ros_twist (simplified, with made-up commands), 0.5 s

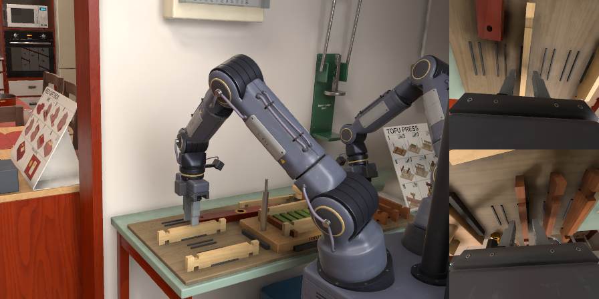R 413 -282 856, -38 0 -93, 0 -100 0, 32. L 515 301 868, -1 -1 -100, -100 1 1, 31. Base. Camera -591 919 1402, 81 -53 -25, -53 -84 5

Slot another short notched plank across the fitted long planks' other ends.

right_twist: {linear: {x: 0.001, y: 0.001, z: -0.012}, angular: {x: 0.00, y: -0.01, z: 0.00}}
right_gripper: {position: 0.000}
left_twist: {linear: {x: 0.000, y: 0.000, z: 0.000}, angular: {x: 0.00, y: 0.00, z: 0.00}}
left_gripper: {position: 0.031}
cmd_vel: {linear: {x: 0.000, y: 0.000}, angular: {z: 0.000}}
